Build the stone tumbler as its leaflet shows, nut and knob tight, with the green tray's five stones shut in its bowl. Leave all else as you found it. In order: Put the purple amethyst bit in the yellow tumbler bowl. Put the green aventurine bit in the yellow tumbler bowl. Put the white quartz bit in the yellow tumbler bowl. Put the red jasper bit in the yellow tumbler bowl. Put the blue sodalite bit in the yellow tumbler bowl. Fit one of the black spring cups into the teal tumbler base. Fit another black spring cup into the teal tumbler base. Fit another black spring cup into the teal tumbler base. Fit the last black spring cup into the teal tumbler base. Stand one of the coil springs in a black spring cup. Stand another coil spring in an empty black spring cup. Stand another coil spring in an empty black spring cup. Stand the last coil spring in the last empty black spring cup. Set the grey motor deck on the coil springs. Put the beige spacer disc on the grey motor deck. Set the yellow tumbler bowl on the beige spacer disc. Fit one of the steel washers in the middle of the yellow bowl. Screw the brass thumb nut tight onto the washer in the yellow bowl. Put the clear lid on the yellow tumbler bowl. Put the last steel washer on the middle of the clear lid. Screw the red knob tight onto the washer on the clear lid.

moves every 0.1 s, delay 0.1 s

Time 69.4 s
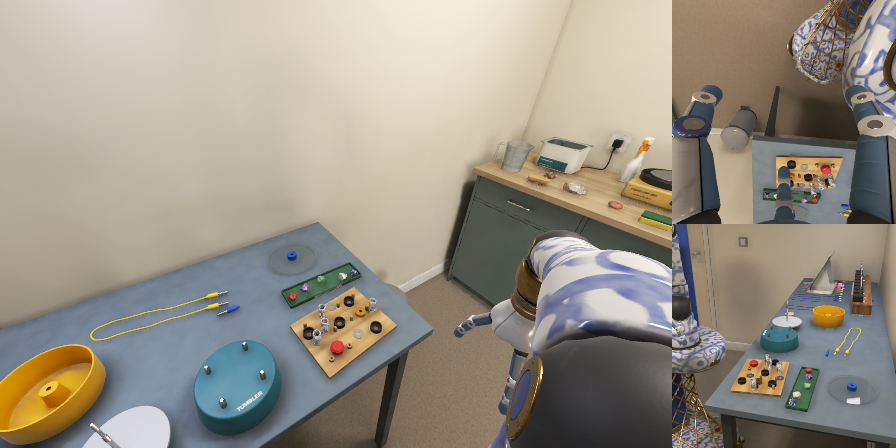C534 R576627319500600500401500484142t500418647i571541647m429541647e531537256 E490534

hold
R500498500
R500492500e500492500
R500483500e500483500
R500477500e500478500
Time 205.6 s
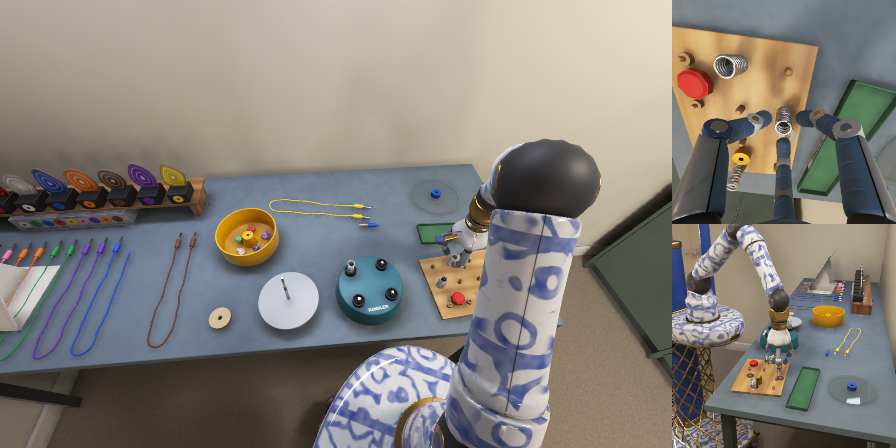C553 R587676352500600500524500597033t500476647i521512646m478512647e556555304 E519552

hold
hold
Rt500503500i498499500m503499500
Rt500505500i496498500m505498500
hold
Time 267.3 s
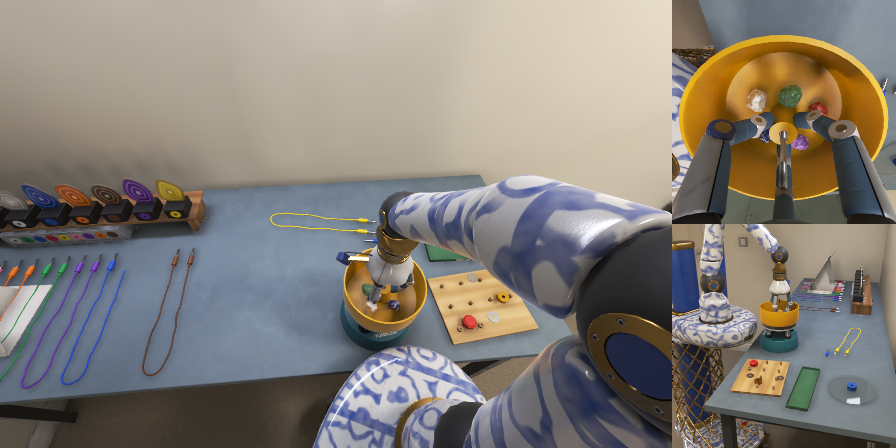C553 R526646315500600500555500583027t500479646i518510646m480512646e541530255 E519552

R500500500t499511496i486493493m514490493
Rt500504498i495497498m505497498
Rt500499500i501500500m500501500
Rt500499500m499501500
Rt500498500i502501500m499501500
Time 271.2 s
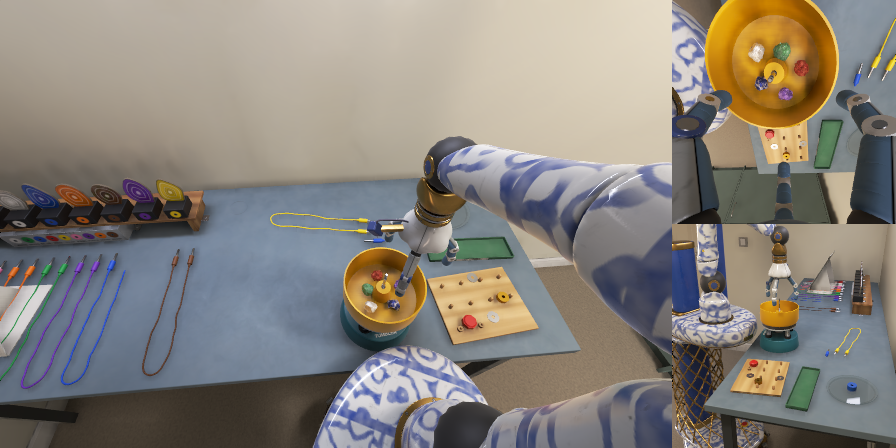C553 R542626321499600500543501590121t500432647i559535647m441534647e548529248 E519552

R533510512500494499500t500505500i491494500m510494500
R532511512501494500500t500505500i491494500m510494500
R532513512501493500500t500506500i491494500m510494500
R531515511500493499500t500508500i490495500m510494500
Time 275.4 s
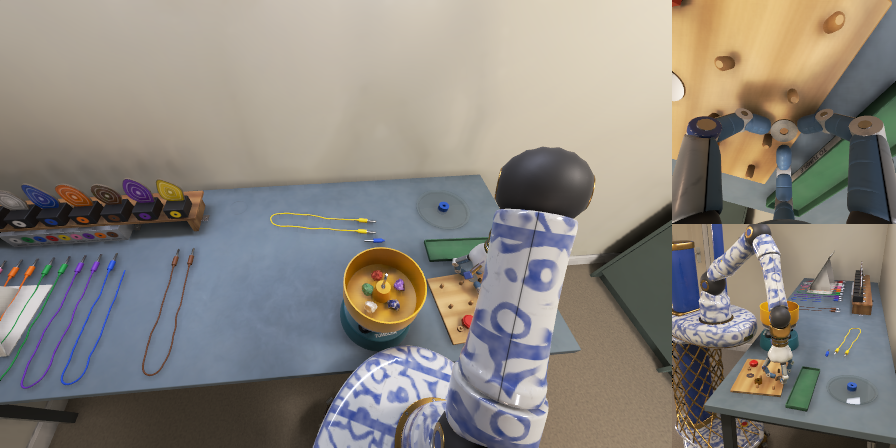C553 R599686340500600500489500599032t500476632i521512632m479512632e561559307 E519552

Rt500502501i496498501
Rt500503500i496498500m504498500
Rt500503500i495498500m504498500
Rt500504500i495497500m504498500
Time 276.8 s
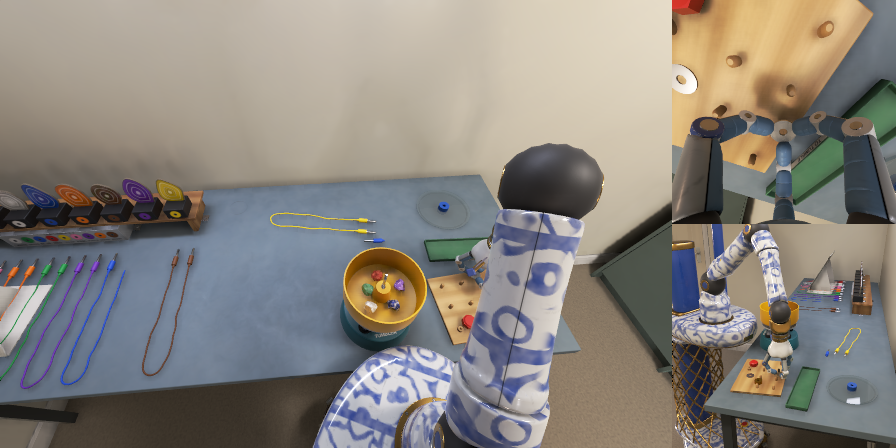C553 R599677340500600500485500599023t500479632i516509633m483510632e559554302 E519552

R488450495500490500500
R481449493499489500500
R476452490499488500500e479474466
R470455489499488500500
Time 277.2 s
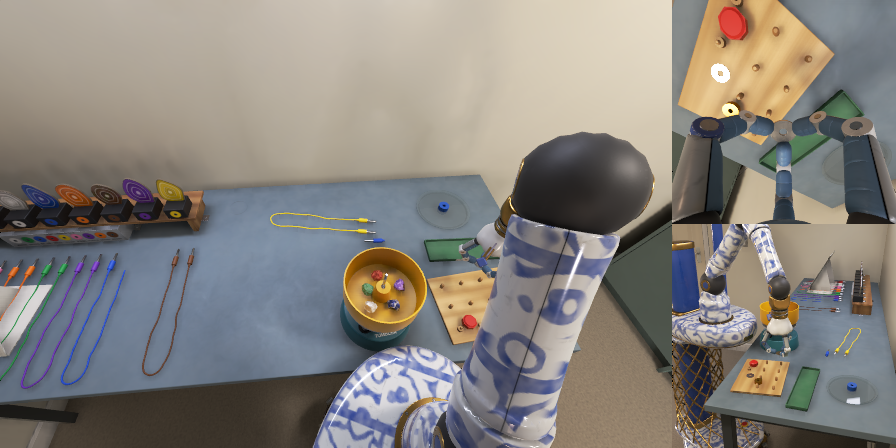C553 R592657338500600501470499595023t500479632i516509633m483510632e551542288 E519552

R465458487499488500500
R462462486499489500500
R460465485499489500500
R458469484499489500500
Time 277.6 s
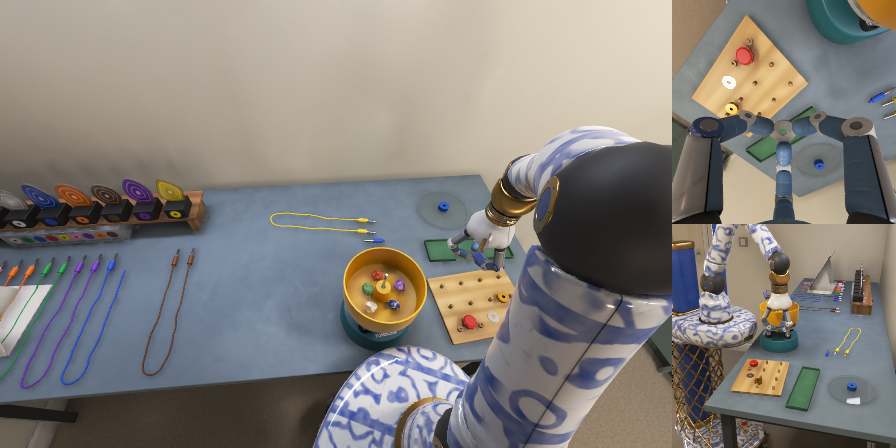C553 R576640332500600500454500589023t500479632i516509633m483510632e546533270 E519552

R456472484499488500500
R454474484499488500500
R453476483499488501500
R451479482499488501500
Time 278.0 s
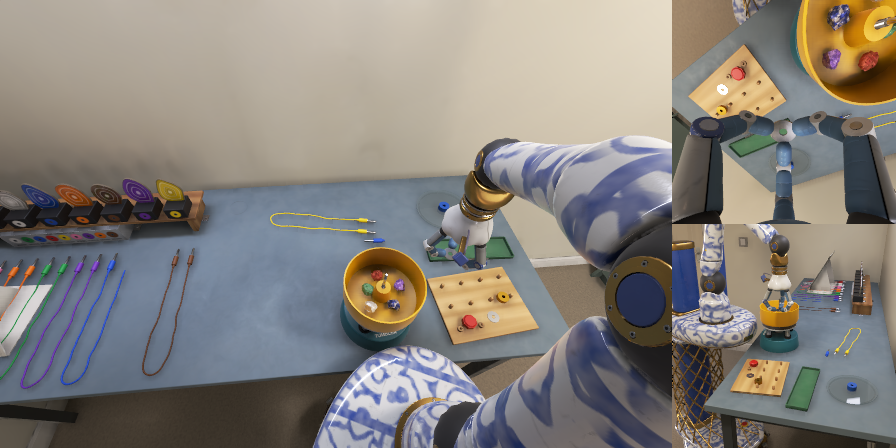C553 R557629325501600500440500580023t500479632i516509633m483510632e546529253 E519552

R450481482499487501500
R450484482500485500500
R450487483500483501500
R457492485499482501500
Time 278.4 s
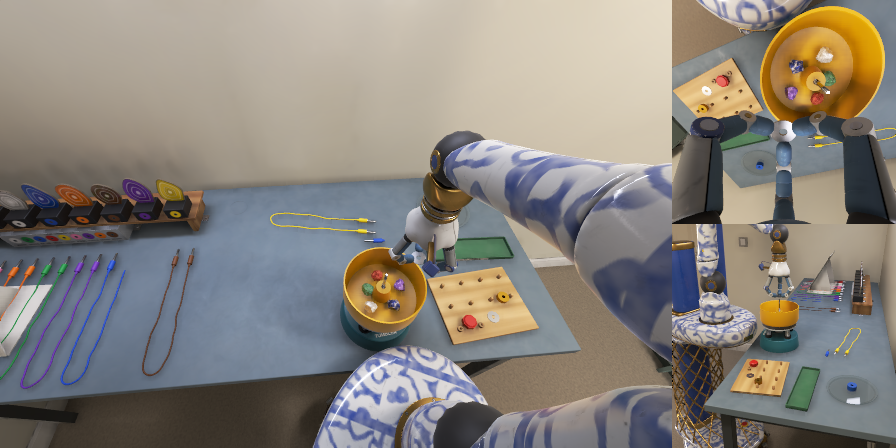C553 R536622318501600501424500565023t500479632i516509633m483510632e548529243 E519552

R467497489499483501500
R480500493499487501500
R491502496499492501500
R497502499500496500500
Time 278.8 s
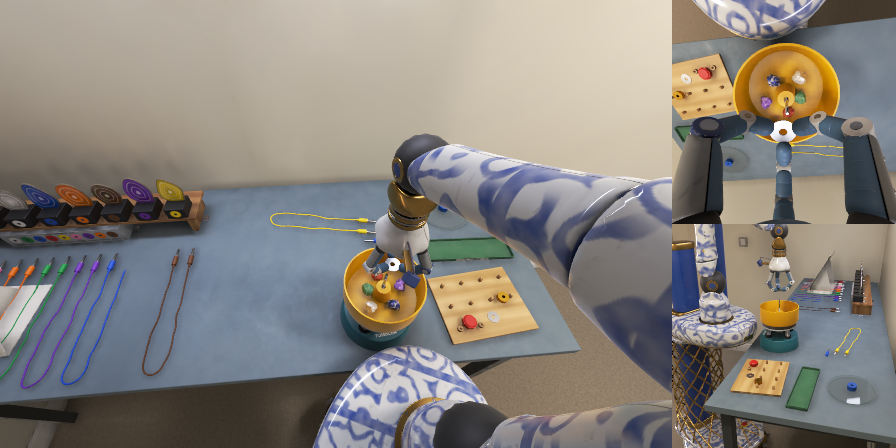C553 R527622315500600500413500550023t500479632i516509633m483510632e548529242 E519552

R499501500500498500500
R499500500
hold
hold
hold
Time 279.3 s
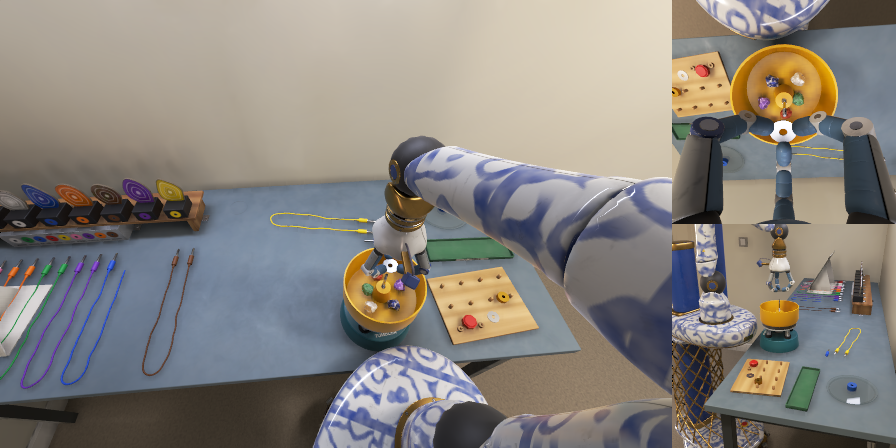C553 R526622315500600500412500548023t500479632i516509633m483510632e548529242 E519552

hold
R500509500
R499517501
R498520501
R499518501
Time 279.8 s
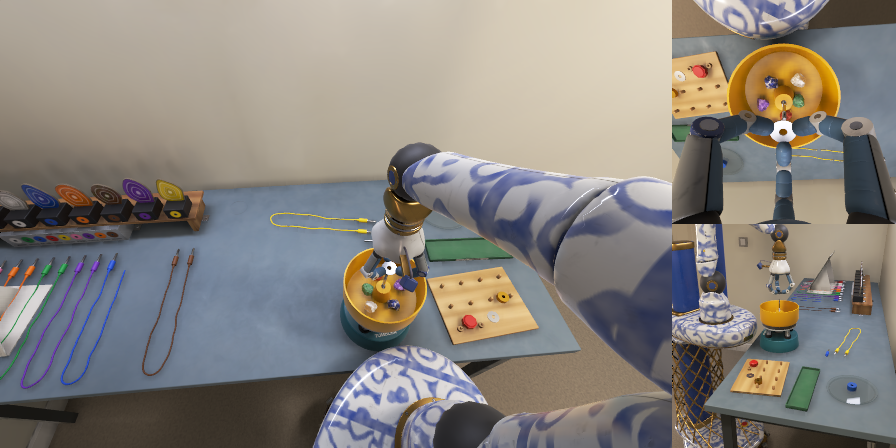C553 R526627315500600500412500548023t500479632i516509633m483510632e546529245 E519552

R500514500
R500512500
R500512500
R500514500
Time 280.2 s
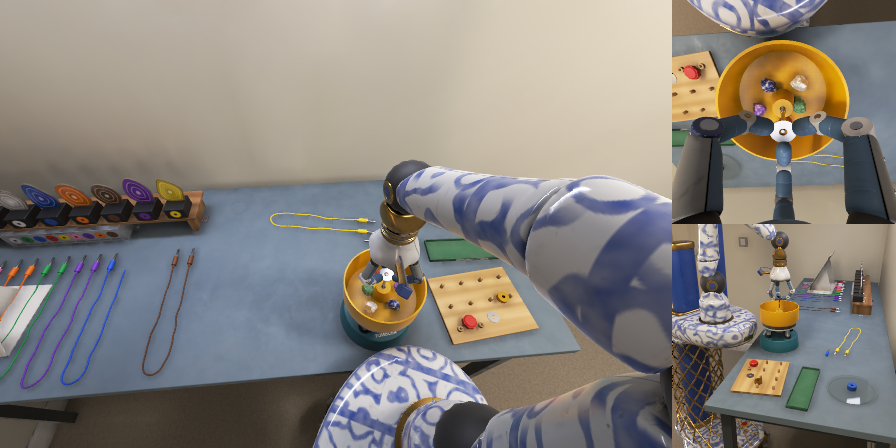C553 R526633315500600500412500548023t500479632i516509633m483510632e545529248 E519552

R500516500
R500517500
R500518500
R500517500
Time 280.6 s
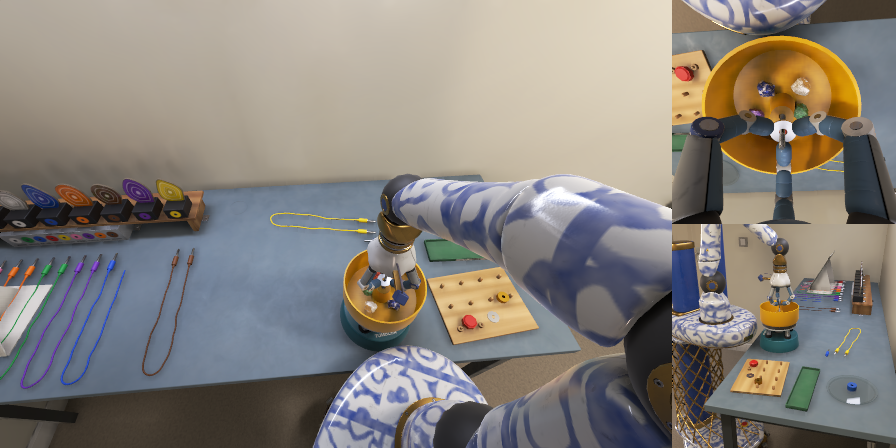C553 R526640315500600500412500548023t500479632i516509633m483510632e543529252 E519552

R500514501
R500510500t500502499i497499498m502499498
R500506500t500501500i499500500m501500500
Rt500499500i501500500m499500500
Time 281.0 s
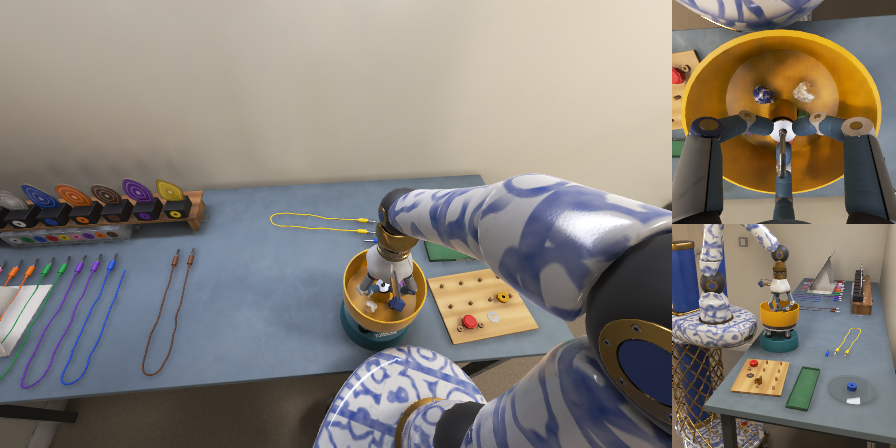C553 R526645315500600500412500548024t500479632i516509633m483509632e541530255 E519552

Ri501501500m499501500
Rt500498500i502501500m498501500
Rt500497500i503502500m497502500
Rt500493500i507504500m494503500
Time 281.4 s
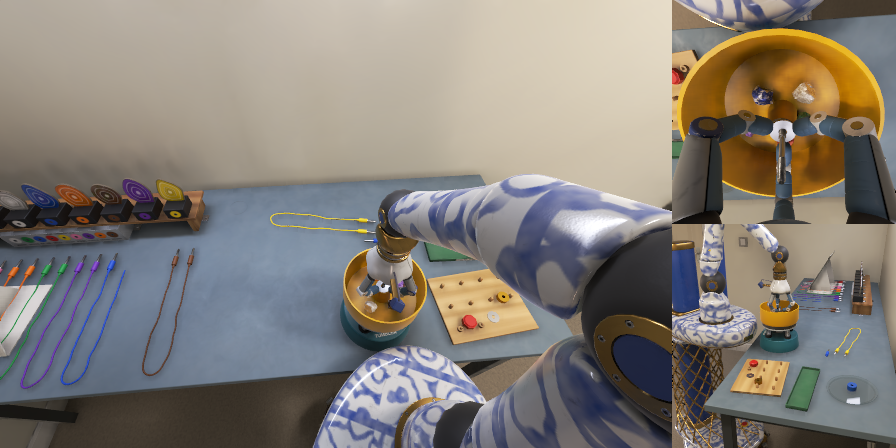C553 R526645315500600500412500548026t500478632i517510632m482510632e541530255 E519552

Rt500490501i507504500m493504500
Rt500492500
Rt500498500
Rt500502500
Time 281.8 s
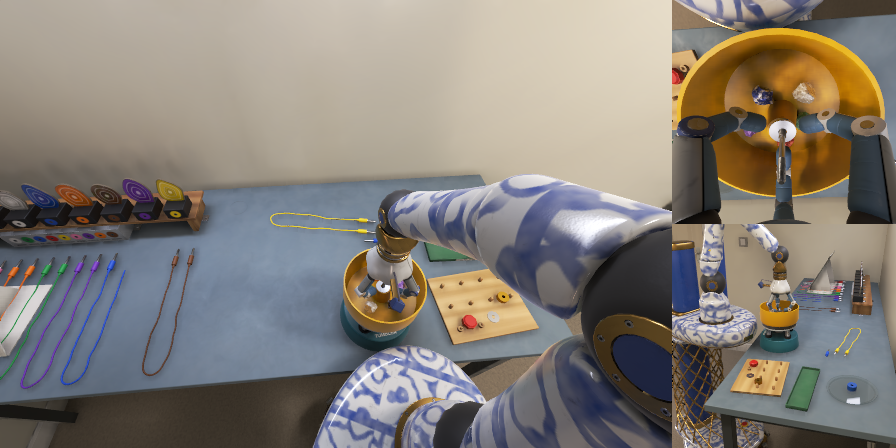C553 R526645315500600500412500548042t500468633i524514632m476514632e541530255 E519552

hold
hold
R500489500
R500478500
R501470499
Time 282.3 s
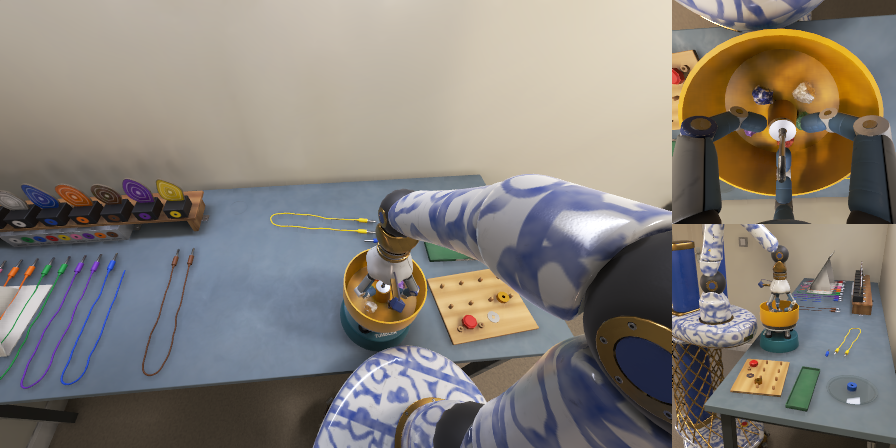C553 R526642315500600500412500548042t500471633i525514632m475514632e543529252 E519552

R501467499
R502466500500499500500
R507468501t500501500
R525481503499499500500m501500500
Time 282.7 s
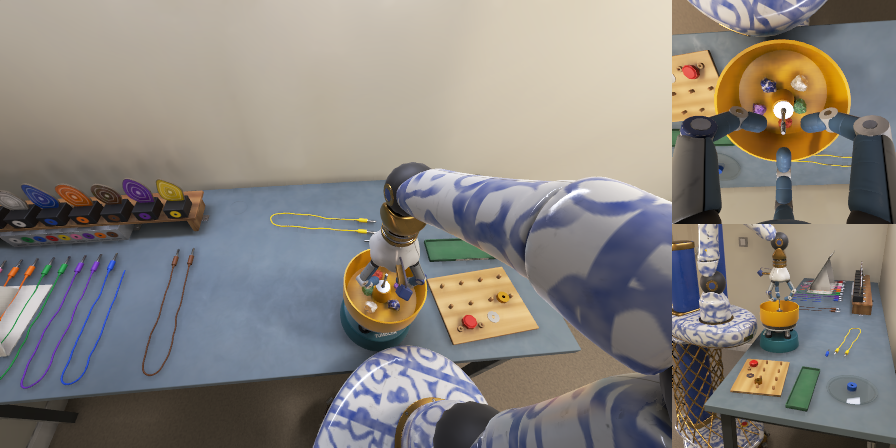C553 R526629315500600500412500547042t500471633i525514632m475514632e547529244 E519552

R543496505499498500500
R552508506
R554515505500499500500
R553520505
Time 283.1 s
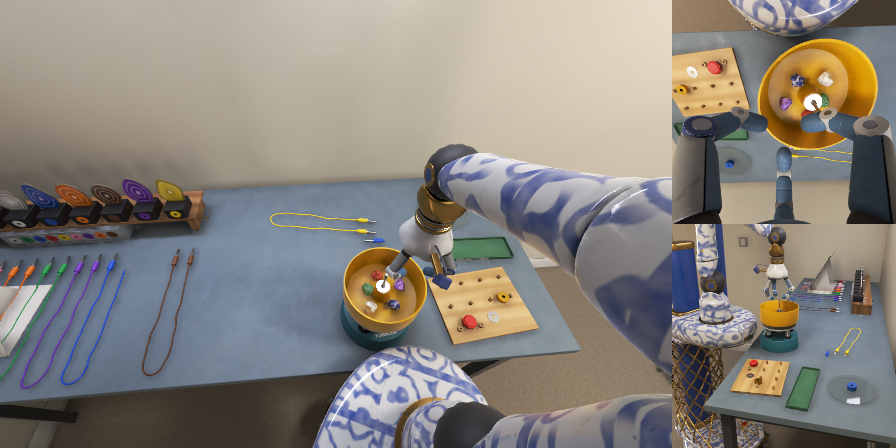C553 R544628317499600500411499546041t500472633i525514632m475514632e548529245 E519552

R552523506500499499500
R551524506
R551525506501499499500
R551527506501498499500
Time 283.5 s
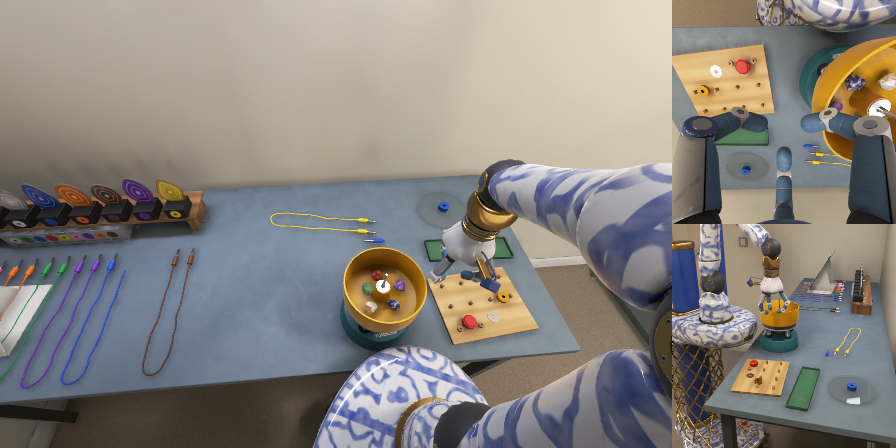C553 R566637319499600499410499545041t500472633i525514632m476514632e547530256 E519552

R551527506e500509543
R550528506
R549529506501499499500
R550531505
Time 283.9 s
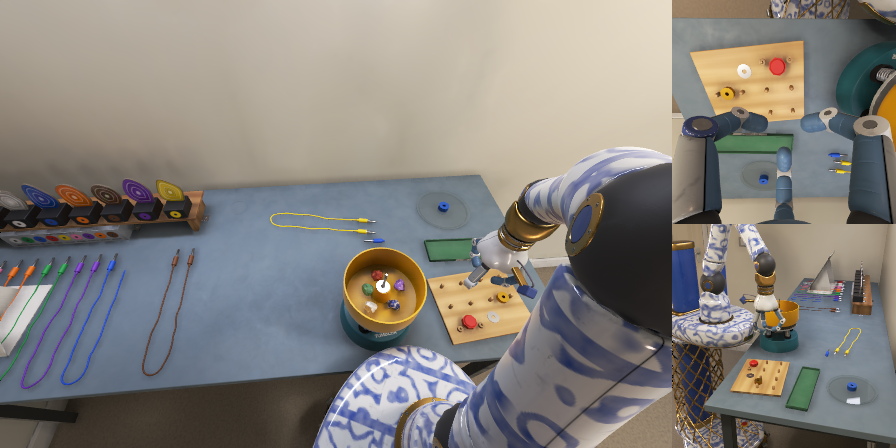C553 R587648321499600499410500543041t500472633i525514632m476514632e550535274 E519552

R549532506501499499500
R546533505501499499500
R541534505501498499500
R529529503
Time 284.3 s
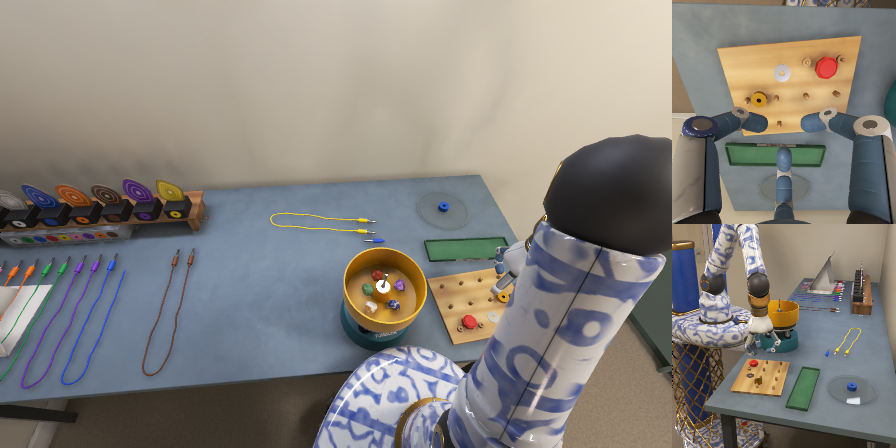C553 R607662323499600500409499541041t500472633i525514632m476514632e561544290 E519552

R517522502
R507512501
R503505501
R501501500500500500500
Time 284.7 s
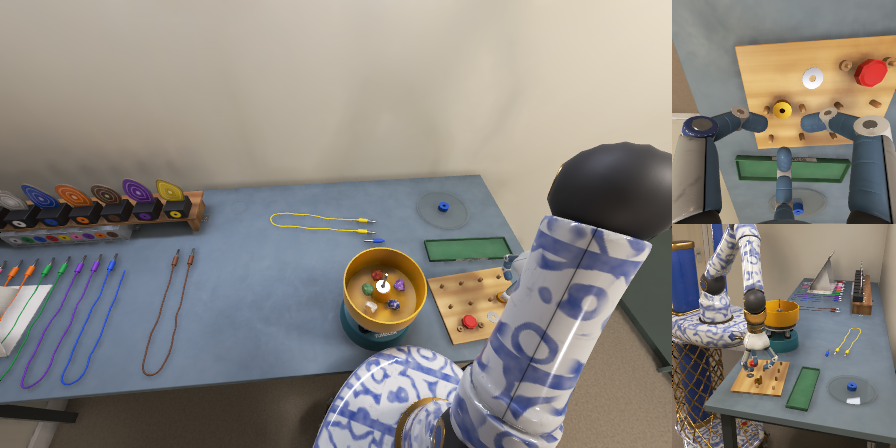C553 R614670324500600500408500540041t500472633i525514632m476514632e566548293 E519552

R500500500
hold
hold
hold
R500507500
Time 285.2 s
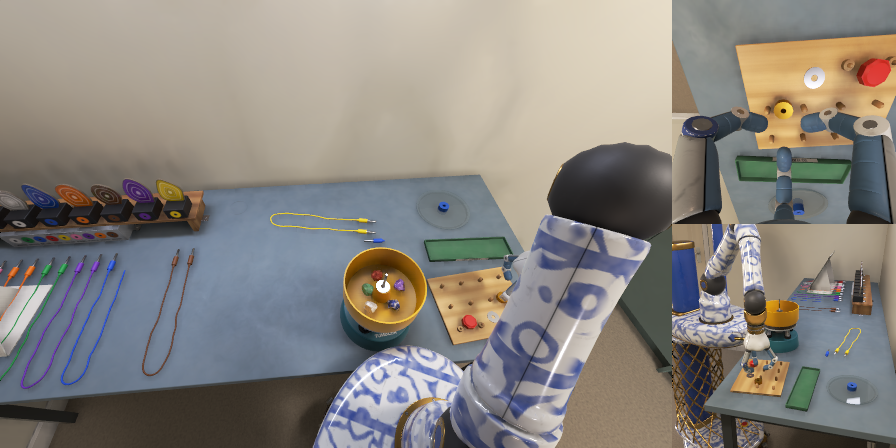C553 R614670324500600500408500540041t500472633i525514632m476514632e566548294 E519552

R500514500
R500522501
R500527501
R500524500
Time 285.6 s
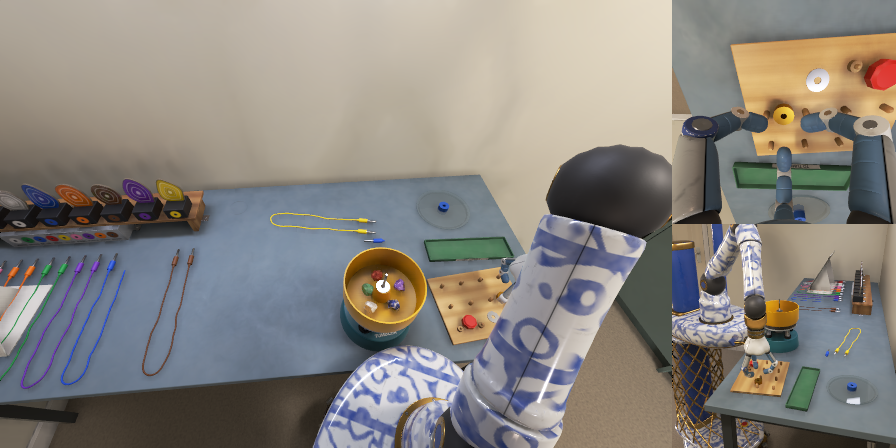C553 R614677324500600500408500540041t500472633i525514632m476514632e569553297 E519552

R499517500
R499511500e502507506
R500509500e501506505
R501505500
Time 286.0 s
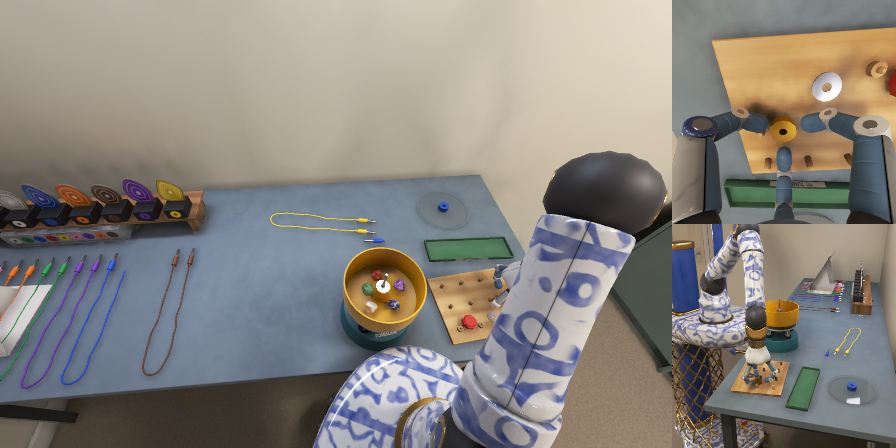C553 R614684324500600500408500540041t500472633i525514632m476514632e571556300 E519552

hold
hold
Rt500503500i498499500m502499500
Rt500505500i496498500m504498500
hold
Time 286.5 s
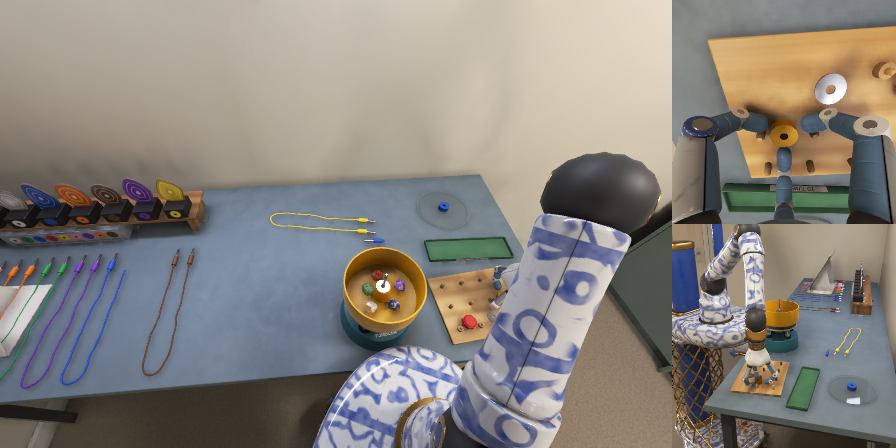C553 R614684324500600500408500540039t500473633i524514632m476514632e571556300 E519552

Rt500504500i496498500m504498500
Rt500503500i496498500m504498500
Rt500503500i496498500m504498500
Rt500503500i496498500m504498501
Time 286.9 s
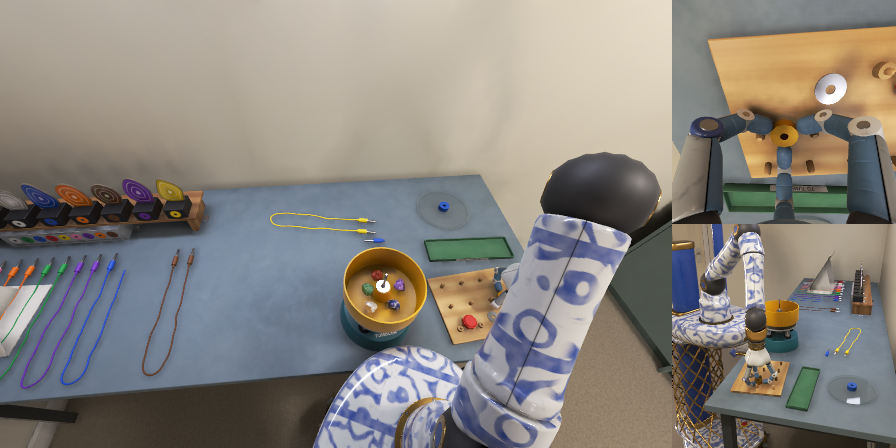C553 R614684324500600500408500540029t500478633i520512633m481512632e571556300 E519552

Rt500499499i499499499m500499500
Rt500501498i496497497m503498498
Rt500504497i493496495m507496495
Rt500506496i491495494m509495494
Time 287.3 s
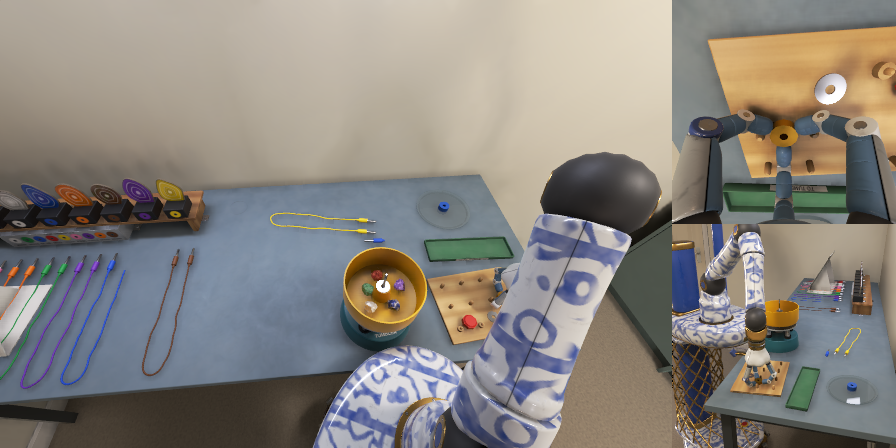C553 R614684324500600500408500540027t500478632i518510632m482510632e571556300 E519552

Rt500506497i492496496m508496495
hold
hold
R499489500500499500500
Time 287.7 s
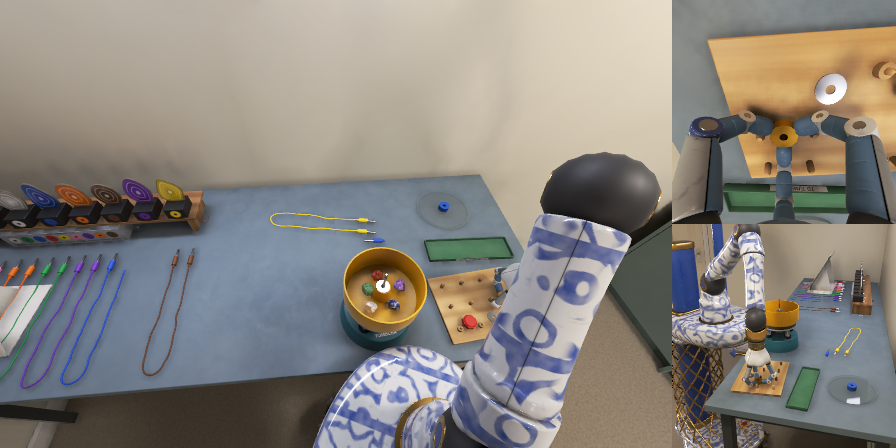C553 R614684324500600500408500540025t500479632i518510632m483510631e571556300 E519552

R499477499500497500500
R496462499500491500500
R491453499500485500500
R483449498500482500500
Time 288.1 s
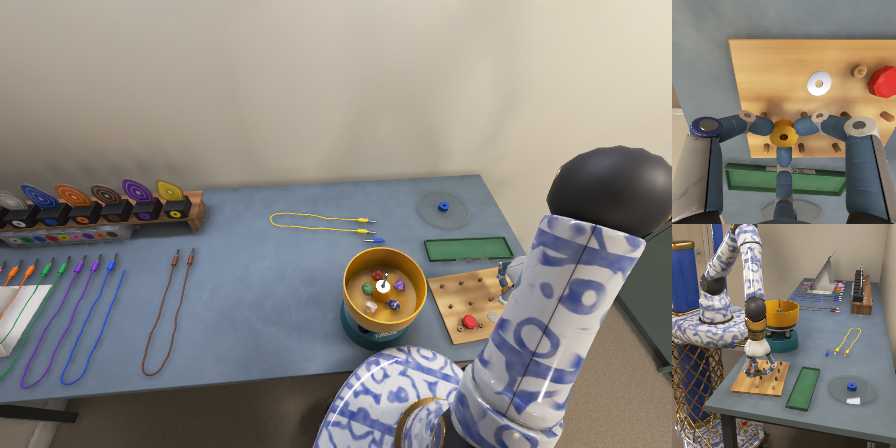C553 R612670324500600500404500529025t500479632i518510632m483510631e566548292 E519552

R476450496500481500500e473471468
R470452496500481500500e472473465
R463456495499481500500
R459460494499482500500
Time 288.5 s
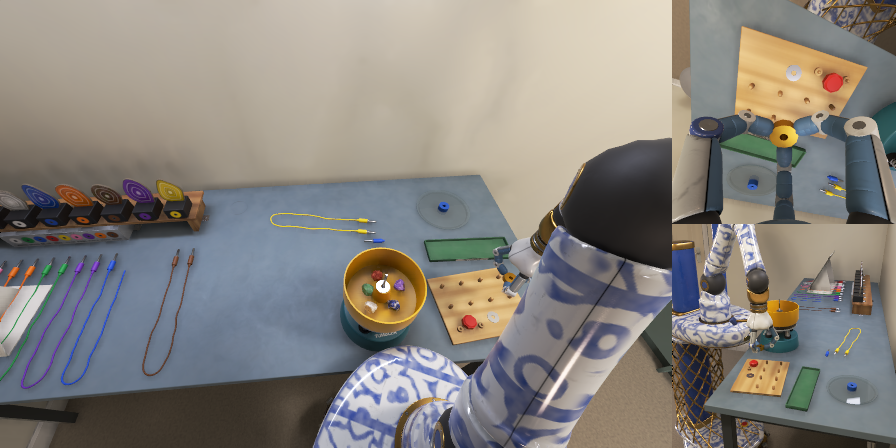C553 R600651323500600501400500502025t500479632i518510632m483510631e555536277 E519552

R456463495499482500500
R454467495499482500500
R452470494499482501500
R450473494499482501500i492495495m506495496
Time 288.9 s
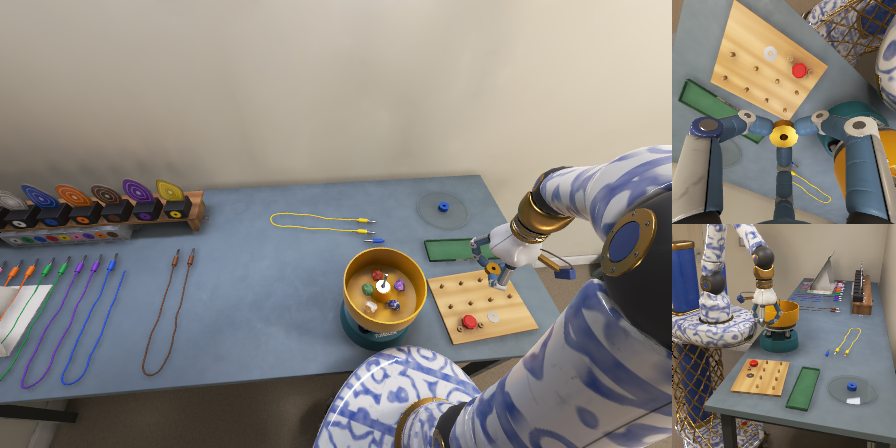C553 R581636320501600500403501476025t500479632i518510632m483510631e549530258 E519552

R449475494499482501500
R447477494499482500500
R446479494500482501500
R446482495500481501500
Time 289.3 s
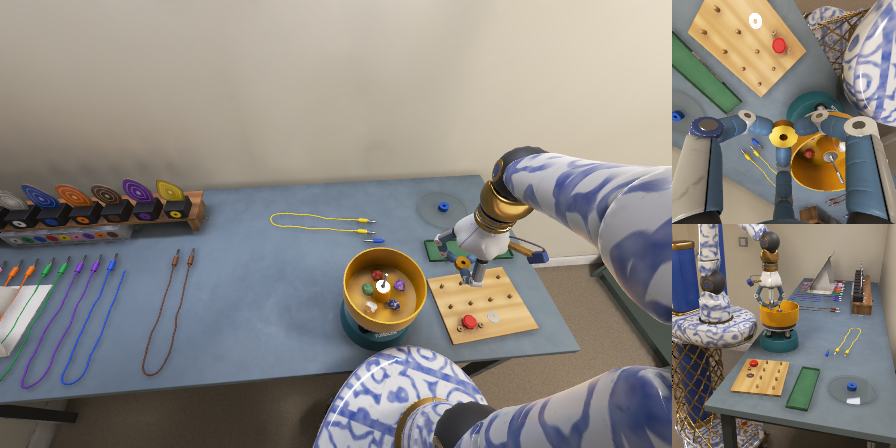C553 R559626318501600500413501451025t500479632i518510632m483510631e547529245 E519552

R448485495499480501500
R451488495499481501500
R455491495500481501500
R461494496500480501500
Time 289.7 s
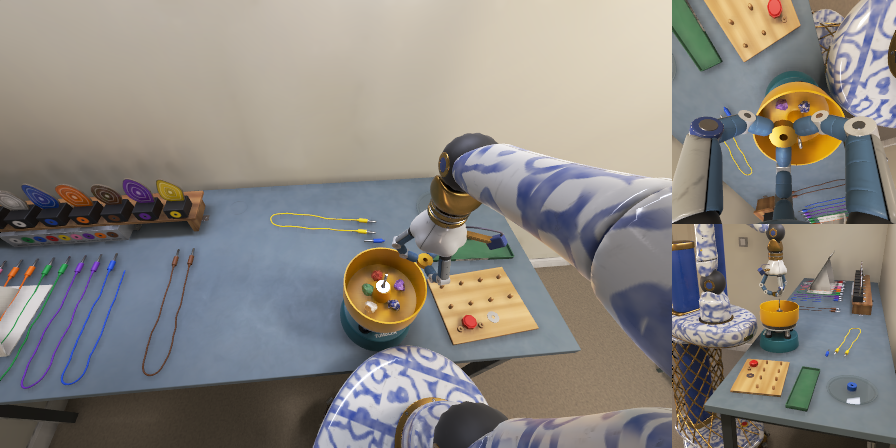C553 R539621316501600500430501429025t500479632i518510632m483510631e547529240 E519552

R466496496499480501500
R474499498499481501500
R482501498500483501500
R490502499500487501500
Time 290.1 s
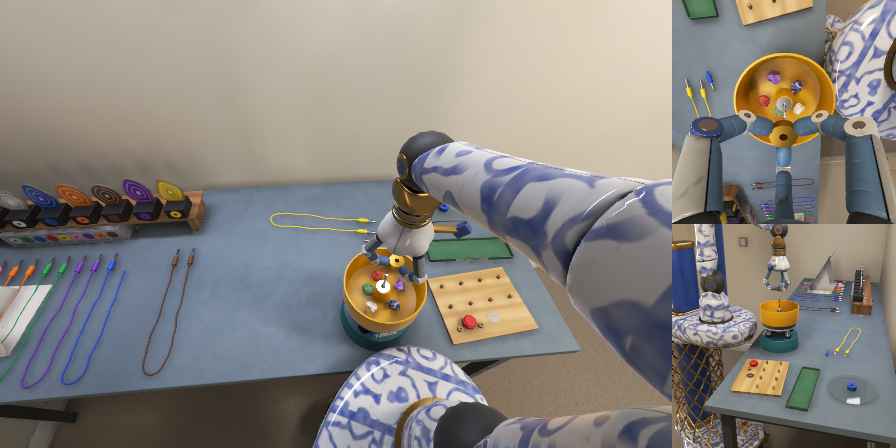C553 R527621315500600500452500412025t500479632i518510632m483510631e547529241 E519552

R496502499500492501500
R499502500500496501500
R499501500500497500500
hold
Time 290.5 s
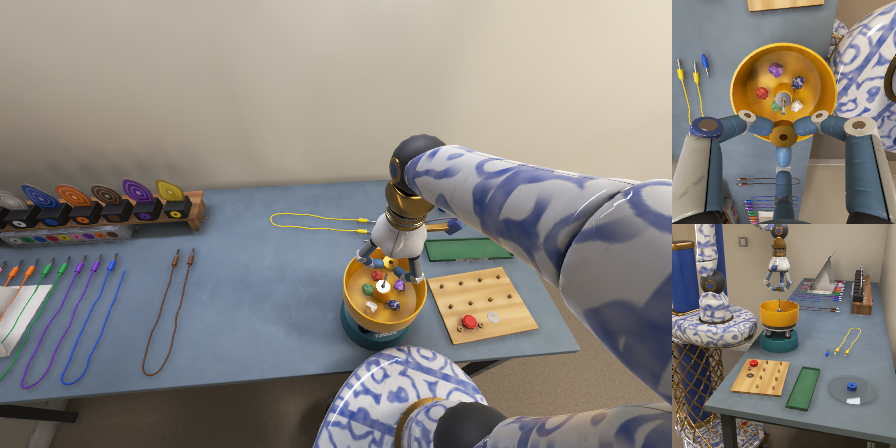C553 R526621315500600500460500408025t500479632i518510632m483510631e546529242 E519552

hold
hold
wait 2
R500508500
R500516500
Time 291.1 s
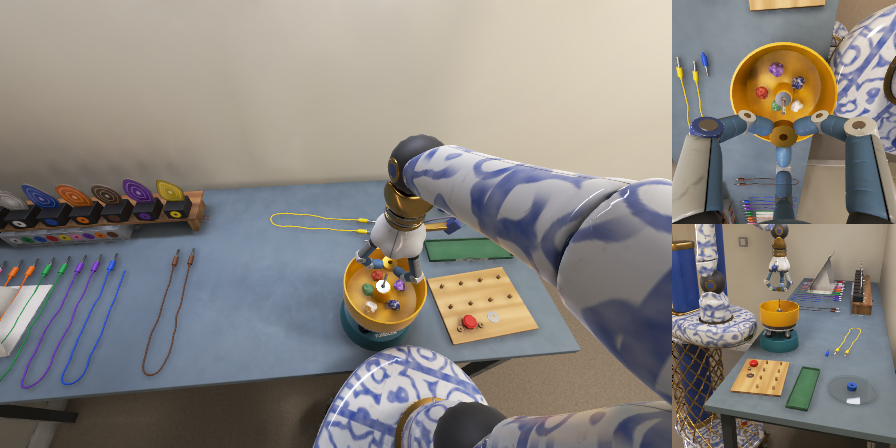C553 R526623315500600500460500408025t500479632i518510632m483510631e546529242 E519552

R500519500
R500518500
R500514500
R500511500
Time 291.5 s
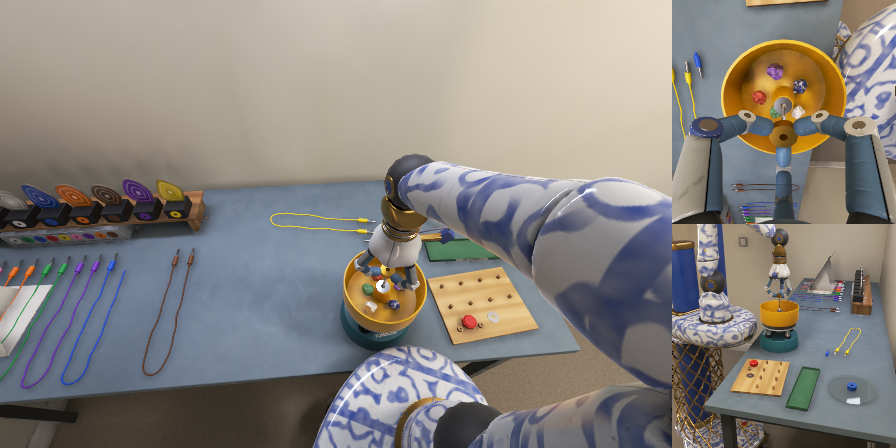C553 R526630315500600500460500408025t500479632i518510632m483510631e545529246 E519552

R500511500i493495496
R500512499
R500514500
R500516500
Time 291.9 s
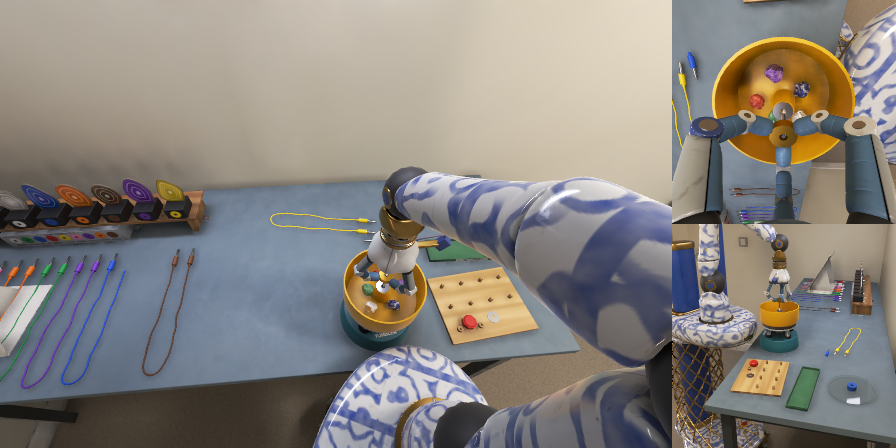C553 R526636315500600500460500408025t500479632i518509632m483510631e544529248 E519552

R500517500
R500515500
R500512500
R500509500
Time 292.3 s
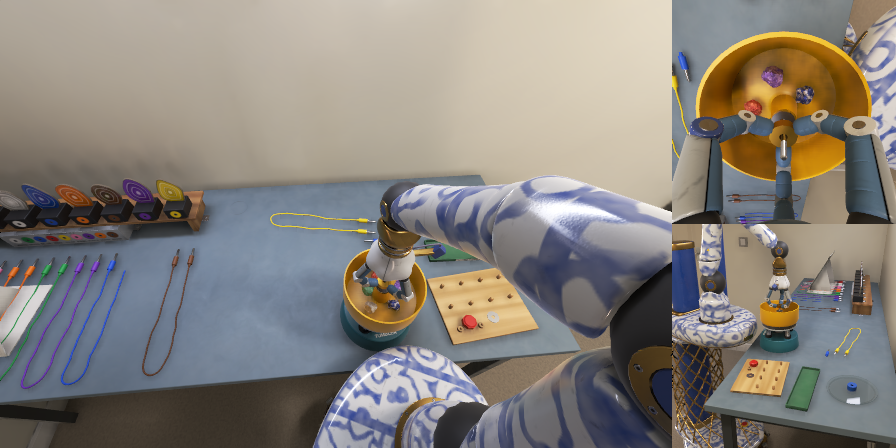C553 R526642315500600500460500408025t500479632i518509632m483510631e542529252 E519552

R500505500
hold
hold
R499501501500523500500
R500501501500546500500
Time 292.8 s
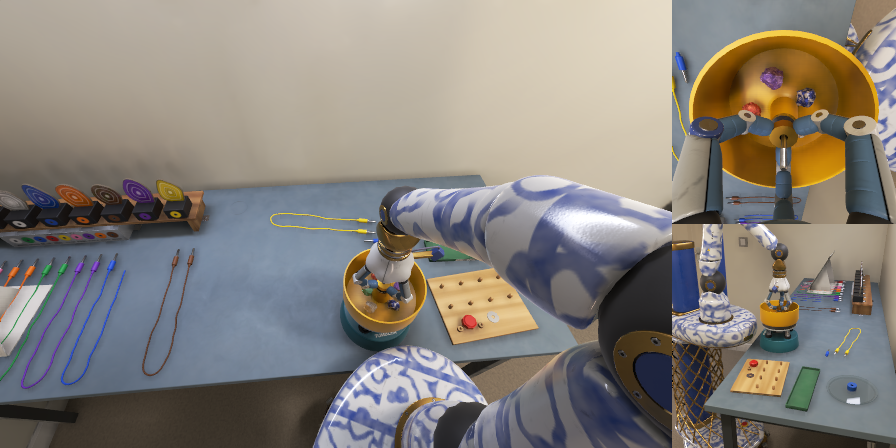C553 R526643315500600500457500410025t500479632i519509632m483509631e542529253 E519552

R500501501500556500500
R500501501500558500500
R500501501500558500500i491497496
R501501502500558500500
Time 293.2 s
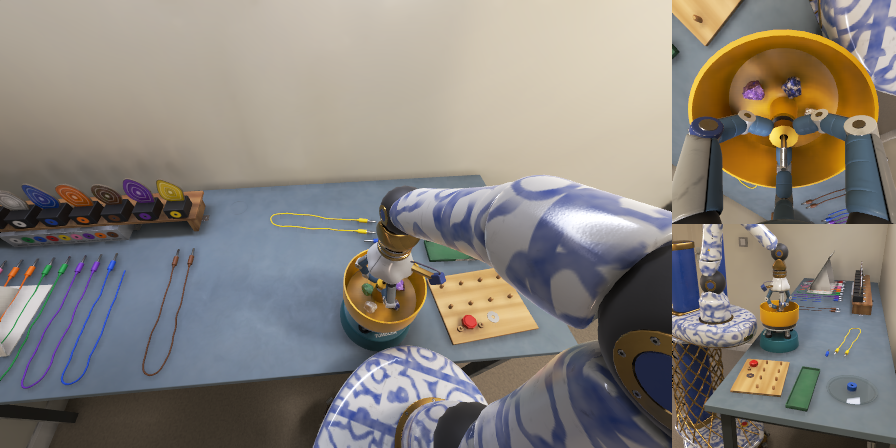C553 R526643315500600500405500468025t500479632i519508632m483510631e542529253 E519552

R501501501500558500500
R501501501500558500500
R501501501499558500500
R502501501499557500500
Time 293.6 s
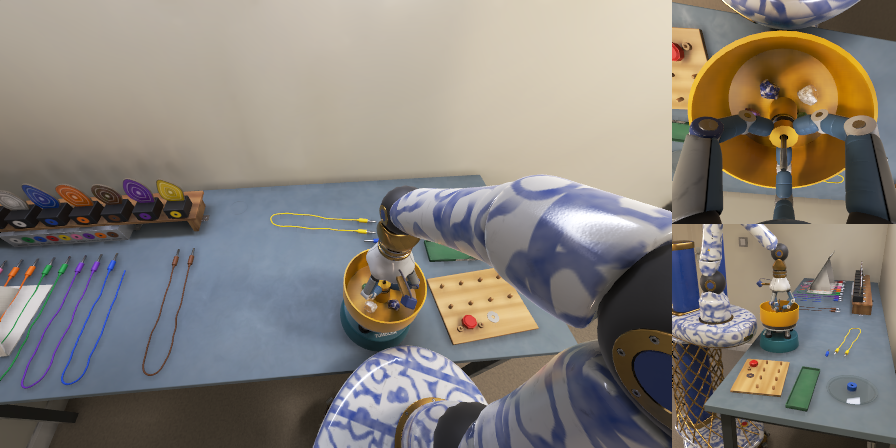C553 R526643315500600500413500549025t500479632i519509632m483510631e542529254 E519552

R502502501500558500500
R502501500500557500500
R502501500500558500500
R502501500500558500500i491498496m504495498
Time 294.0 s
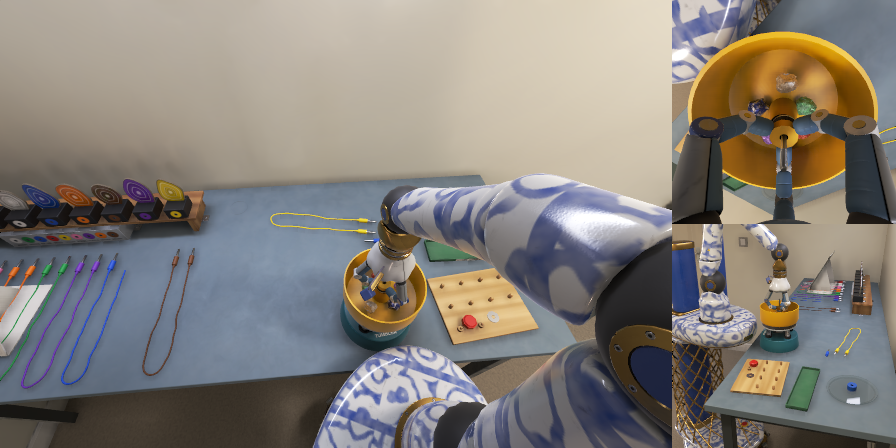C553 R527643315500600500477500597025t500479631i519509632m484510630e542529254 E519552

R502501499500558500500
R501501499500557500500
R501501499500557500500
R501501499500558500500
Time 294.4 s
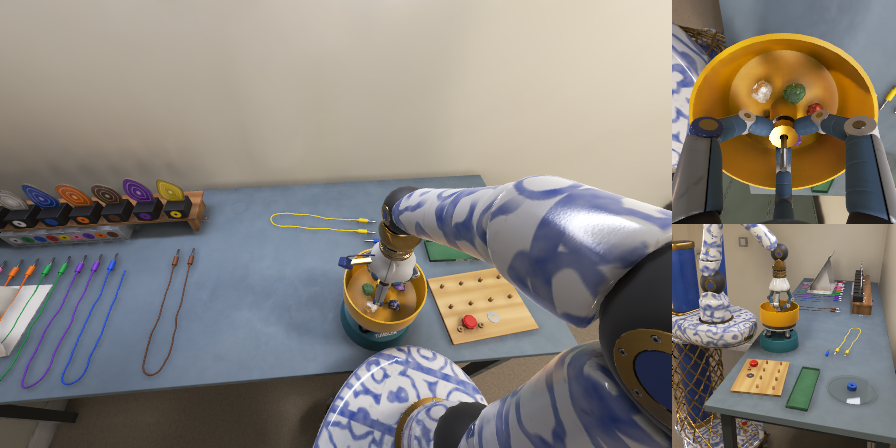C553 R527643315500600500557500582025t500479632i518509632m483509631e543529253 E519552

R501502499500558500500
R501502499500557500500
R500501498500558500500
R500501498499558500500
